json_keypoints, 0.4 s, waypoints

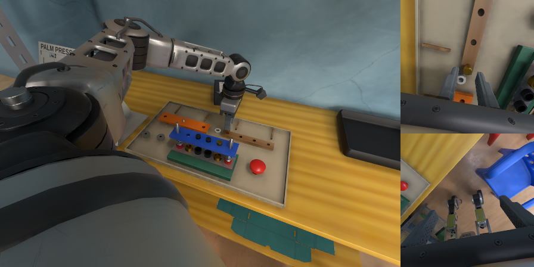R 393 -91 332, 0 0 -100, 0 -100 0, 110. L 470 400 70, 1 0 -100, -86 -51 0, 31. Base. Head 53 45. Camera 89 65 509, 43 57 -70, 80 -60 0
{"right": {"points": [393.3, -91.3, 451.7, 393.4, -26.2, 331.8, 393.3, -156.2, 331.7]}, "left": {"points": [469.3, 400.1, 190.4, 448.2, 387.1, 70.3, 491.9, 412.7, 70.5]}, "base": [0.0, 0.0, 0.000], "head": [0.927, 0.778]}

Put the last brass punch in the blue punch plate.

{"left": {"points": [469.1, 400.1, 173.7, 448.0, 387.1, 53.6, 491.7, 412.7, 53.8]}, "base": [0.1, 0.2, 0.000]}
